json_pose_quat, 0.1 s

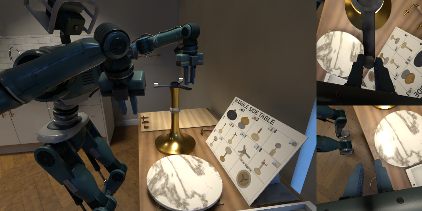R 369 -316 372, 0 41 -91, 100 2 1, 21. L 570 0 379, 0 0 -100, 91 42 0, 19. Base. Camera 496 -785 559, -8 93 -35, 100 8 -4
{"right": {"position": [0.369, -0.316, 0.372], "rotation": [0.149, -0.684, -0.698, -0.151], "gripper": 0.021}, "left": {"position": [0.570, 0.000, 0.379], "rotation": [0.002, 0.539, 0.842, 0.000], "gripper": 0.019}, "base": [0.000, 0.000, 0.000]}

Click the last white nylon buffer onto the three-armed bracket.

{"right": {"position": [0.368, -0.316, 0.372]}, "left": {"position": [0.571, -0.001, 0.368], "rotation": [0.003, 0.539, 0.842, 0.001], "gripper": 0.000}}
